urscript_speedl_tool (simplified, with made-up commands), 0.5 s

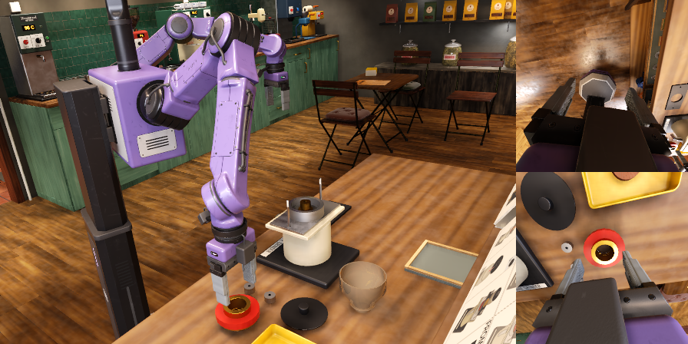R -89 547 725, 0 100 1, -63 0 -78, 73. L 44 380 1589, 0 100 0, 52 0 -85, 94. Base. Camera 633, -3 38 93, 100 8 0

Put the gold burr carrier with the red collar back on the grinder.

right: speedl(in_tool([0.000, 0.002, 0.002, 0.00, 0.00, 0.00]), a=5)
right: rq_move(57)
left: speedl(in_tool([0.000, 0.000, 0.000, 0.00, 0.00, 0.00]), a=5)
left: rq_move(0)
set_base([0.000, 0.000, 0.000])
